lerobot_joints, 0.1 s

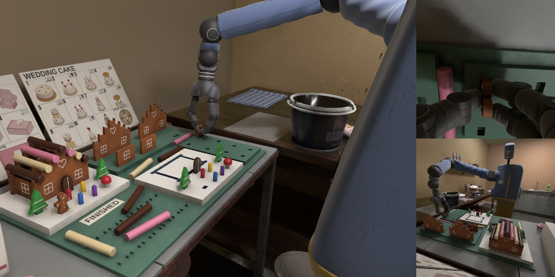R joints 110 47 -125 91 -65 24 -56, 806 -365 62, -8 20 -98, -98 -18 4, 6, tips 0 -14 178, 15 14 179, -15 15 179. Torso joints 621. Camera 13 620 503, 57 -74 -36, -78 -62 4
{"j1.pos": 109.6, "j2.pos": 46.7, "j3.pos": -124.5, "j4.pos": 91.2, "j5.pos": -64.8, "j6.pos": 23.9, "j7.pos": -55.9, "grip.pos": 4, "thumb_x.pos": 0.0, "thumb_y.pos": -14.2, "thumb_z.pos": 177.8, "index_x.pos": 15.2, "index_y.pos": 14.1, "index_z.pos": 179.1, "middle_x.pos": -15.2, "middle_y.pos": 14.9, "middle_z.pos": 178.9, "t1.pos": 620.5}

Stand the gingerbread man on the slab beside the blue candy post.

{"j1.pos": 109.7, "j2.pos": 46.7, "j3.pos": -124.5, "j4.pos": 91.2, "j5.pos": -65.0, "j6.pos": 24.0, "j7.pos": -55.8, "grip.pos": 0, "thumb_x.pos": 0.0, "thumb_y.pos": -6.2, "thumb_z.pos": 173.8, "index_x.pos": 15.2, "index_y.pos": 8.1, "index_z.pos": 176.1, "middle_x.pos": -15.2, "middle_y.pos": 9.9, "middle_z.pos": 175.9, "t1.pos": 620.5}
